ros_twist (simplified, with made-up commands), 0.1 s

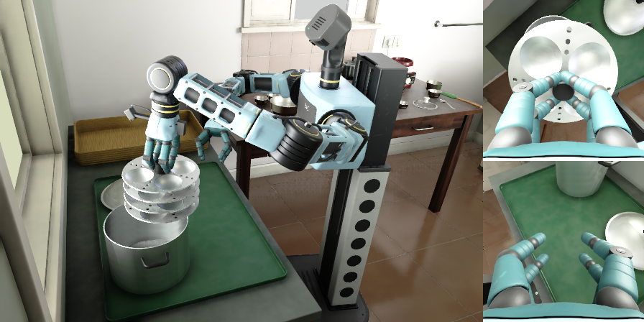R 421 6 152, 22 70 -67, 95 -30 0, 50, tips 19 -33 131, 19 33 131, -19 33 131, -19 -33 131. L 559 325 307, 12 -4 -99, -33 -95 0, 0, tips 21 2 129, 19 -8 130, -19 -9 130, -19 9 130. Base. Camera 490 1137 767, -13 -86 -49, -99 12 4

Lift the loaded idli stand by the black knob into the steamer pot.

right_twist: {linear: {x: 0.000, y: 0.000, z: 0.000}, angular: {x: 0.00, y: 0.00, z: 0.00}}
right_gripper: {position: 0.050}
right_thumb: {thumb_x: 0.000, thumb_y: 0.000, thumb_z: 0.000}
right_index: {index_x: 0.000, index_y: 0.000, index_z: 0.000}
right_middle: {middle_x: 0.000, middle_y: 0.000, middle_z: 0.000}
right_ring: {ring_x: 0.000, ring_y: 0.000, ring_z: 0.000}
left_twist: {linear: {x: 0.095, y: 0.024, z: -0.023}, angular: {x: 0.04, y: 0.09, z: 0.00}}
left_gripper: {position: 0.000}
left_thumb: {thumb_x: 0.000, thumb_y: 0.000, thumb_z: 0.000}
left_index: {index_x: 0.000, index_y: 0.000, index_z: 0.000}
left_middle: {middle_x: 0.000, middle_y: 0.000, middle_z: 0.000}
left_ring: {ring_x: 0.000, ring_y: 0.000, ring_z: 0.000}
cmd_vel: {linear: {x: 0.000, y: 0.000}, angular: {z: 0.00}}
